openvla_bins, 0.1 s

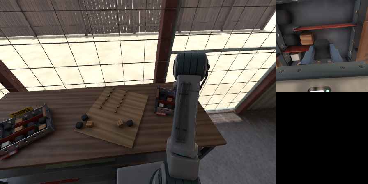R 306 31 854, 0 74 68, 98 14 -15, 40. Base. Camera 1565, 0 -74 -68

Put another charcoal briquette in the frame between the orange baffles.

130 128 129 128 128 128 84 128 128 128
